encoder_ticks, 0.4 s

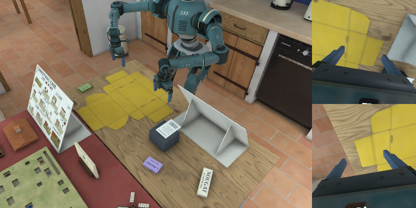R joints 87 38 -94 91 90 -81 55, 502 -166 907, 1 6 -100, 4 100 6, 110. L joints 87 49 -93 85 91 -83 34, 517 280 906, -1 -5 -100, 3 100 -5, 110. Torso joints 383. Base. Camera 1251 1005 1816, -50 -53 -69, -73 68 0
3042,2481,977,3083,3067,1122,2679,110,3034,2608,987,3016,3087,1105,2431,110,383,0,0,2048

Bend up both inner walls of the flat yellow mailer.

2962,2453,937,3073,2995,1207,2719,110,2968,2619,944,2964,3067,1203,2364,110,385,0,0,2048
